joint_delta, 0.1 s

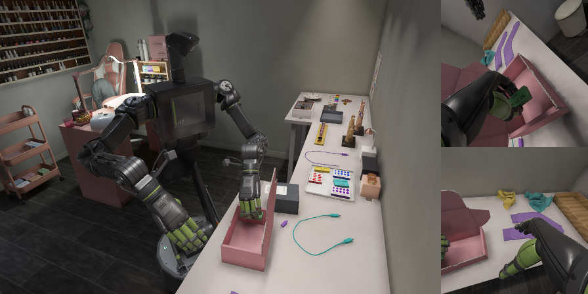R joints 74 45 -58 67 86 -66 23, 638 -262 243, -10 47 -88, 100 5 -9, 96, tips 15 -12 123, 21 106 124, 4 106 125, -13 107 122, -28 104 102. L joints 43 11 -43 90 30 -73 -10, 558 4 103, 20 11 -97, -62 78 -4, 30, tips 14 -24 125, 21 -69 126, 4 -69 125, -13 -64 122, -28 -66 109. Torso joints 451. Base. Camera 1171 -463 774, -77 44 -46, 52 85 -5

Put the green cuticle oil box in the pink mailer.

R499501500502500501501500t500500500 L497480472415483582498485t499488497i500507498m500503499r500503499l500500500 B500500500
